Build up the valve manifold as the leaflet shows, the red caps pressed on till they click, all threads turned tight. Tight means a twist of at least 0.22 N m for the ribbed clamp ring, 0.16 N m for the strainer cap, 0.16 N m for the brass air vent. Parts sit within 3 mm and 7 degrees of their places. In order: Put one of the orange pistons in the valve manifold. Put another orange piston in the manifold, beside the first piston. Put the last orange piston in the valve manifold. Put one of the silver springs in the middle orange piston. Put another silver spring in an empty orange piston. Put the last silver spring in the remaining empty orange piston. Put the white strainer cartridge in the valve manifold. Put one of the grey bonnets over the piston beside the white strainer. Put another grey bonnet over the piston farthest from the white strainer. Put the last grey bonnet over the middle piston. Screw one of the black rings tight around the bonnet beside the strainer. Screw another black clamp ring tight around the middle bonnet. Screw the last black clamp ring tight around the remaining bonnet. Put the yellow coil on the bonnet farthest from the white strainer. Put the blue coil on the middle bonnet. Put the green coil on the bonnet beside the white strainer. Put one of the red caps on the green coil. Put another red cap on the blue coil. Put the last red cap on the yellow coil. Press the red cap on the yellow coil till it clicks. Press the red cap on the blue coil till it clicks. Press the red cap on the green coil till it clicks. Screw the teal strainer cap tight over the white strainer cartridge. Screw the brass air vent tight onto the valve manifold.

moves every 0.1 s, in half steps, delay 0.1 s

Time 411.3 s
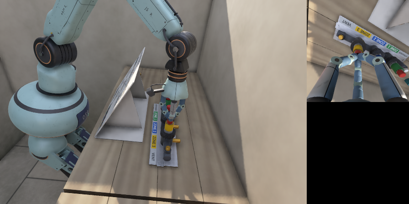C533 R524597379502600499510501599000t500491646i507503646m496503646e459487414

hold
R499514503
R501496508
R500484522
R502476538
R503484555t500507497i491496496m509495495
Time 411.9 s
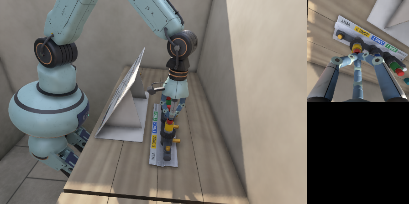C533 R524595381501600500510500599000t500491647i507503646m495503647e458486415

R503494566t500508496i489495495m511494494
R503500568i488495494m512493493
R505504561t500509495i487494493m513493492
R503506544t500511494i486493491m514492491
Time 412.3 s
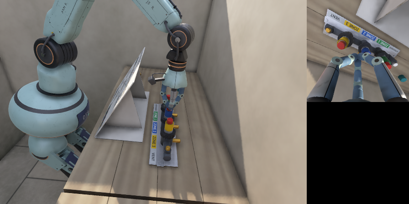C533 R525593394501600499510501599000t500492647i507503647m495503647e456484420

R500510526i485493491m515492490
R500512511t500505497i493497496m507496495
R501514504t500503498i496498497m505497497
R500522500m504497497
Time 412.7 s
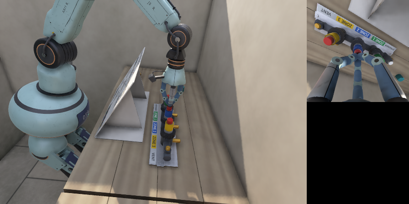C533 R525595401501600500510500599000t500492647i507502647m495502647e456484422

R500528500t500503498
R498530501t500506497i493497496m507495496
R500532500
R500532500i492497497
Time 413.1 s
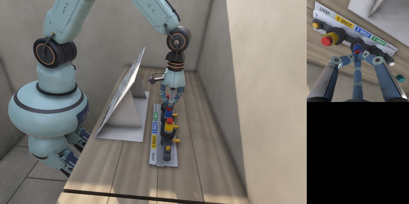C533 R525597401502600500510500599000t500491646i507502646m495502646e457484422

Rm508495497
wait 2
R501514502
R500496506
R501484519t500508497i491497496m508496496
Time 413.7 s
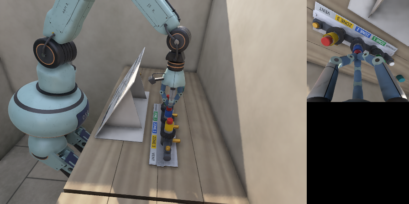C533 R525597401501600500510500599000t500490647i507502646m496502646e457484422

R502478536
R502484553i490496495m510495494
R503492568t500508496i489496494m511494493
R504500563t500509495i488495493m512493492
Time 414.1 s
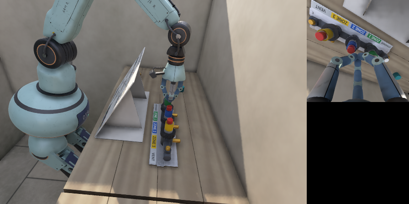C533 R526593408501600500510500599000t500491647i507502647m495502647e455483425

R503502533t500510495i487494493m513493492
Rt500511494i486494492m514492491
Rt500509495i488495493m512493492
R500500500t500503498i495499497m505497497
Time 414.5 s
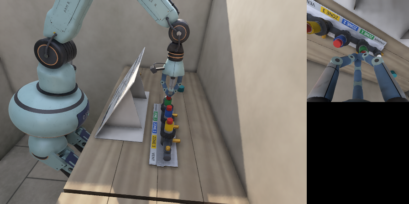C533 R526593416501600500510500599000t500492647i507502647m495502647e454482428

Ri496499497m504497497
hold
hold
hold
R500502511t500503498
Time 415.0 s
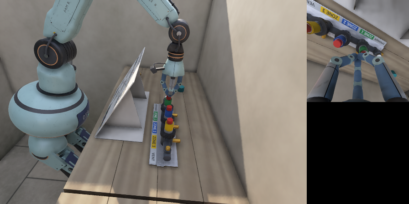C533 R526593416501600500510500599000t500491647i508503646m495503647e454482428

R500506522i496498498
R502508527
R502508525
R500508515
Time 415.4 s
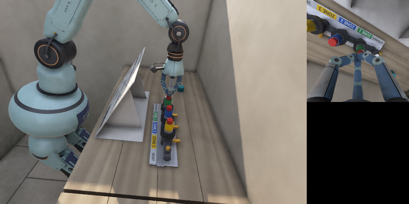C533 R527594420501600500510500599000t500491646i508503646m495502647e455482429

R500512504
R500522500
R500530500
R498530501t500506497i492497496m507496496
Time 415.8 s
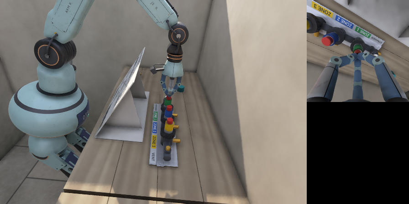C533 R527597422501600500510500599000t500490646i508502646m495502646e456483429

R500532500499500503500i492497497
Rt500507498
R500532500
Ri493497497
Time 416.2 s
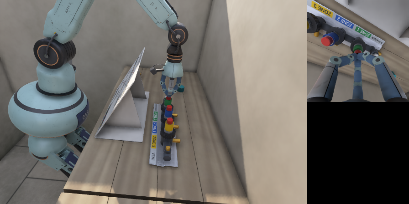C533 R527597422501600499510501599000t500491646i507502645m495503645e456483429

Ri491497497m508495497
R500530500i492497497m508495497
R501514502t500498500i500502500m499500500
R503496507501498502500t500482501i514510502m483509502
R508482525501492502500t500472500i524516501m473516501
R515474542500488500500t500475500i524515501m474515501
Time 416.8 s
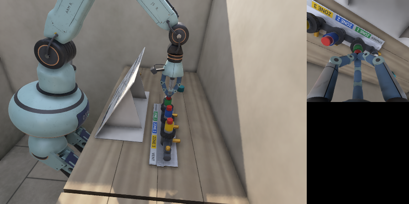C533 R527597423500600499510501600004t500487647i509504646m493504646e456483430

R525482561500482500500t500485499
R531498576500476500500m492505499
R534512585502472499500
R535520587502472499500
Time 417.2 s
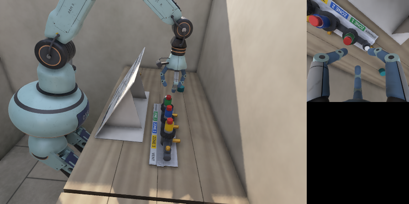C533 R532593435500600499496501600058t500462647i532518647m468518647e458484434

R533526588500474500500
R534532590500472500500
R536538589502472499500
R537542591502472499500
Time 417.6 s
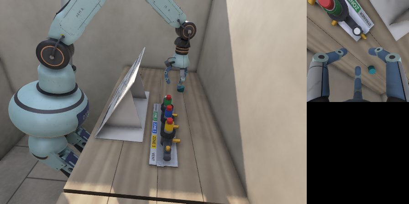C533 R539599454500600499476501597060t500462646i533519647m467519646e466491441

R536542589502472499500
R536542589502472499500
R534542590502472499500
R533540588501474497500
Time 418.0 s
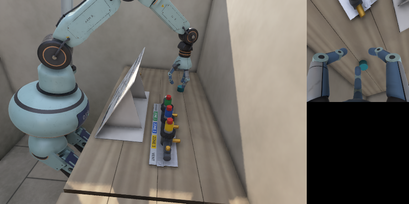C533 R547608474499600499456500590060t500462646i533519647m467519646e476502451

R532538580501476497500
R528536569502478499500
R519530548502484499500
R512524530500492500500
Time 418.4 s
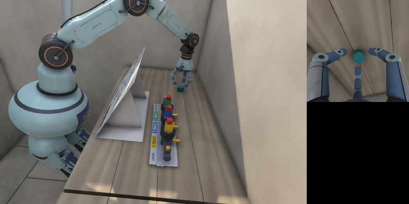C533 R554616491500600500440500580060t500462646i533519647m467519646e482515460

R505512513
hold
R500500500501500497500
hold
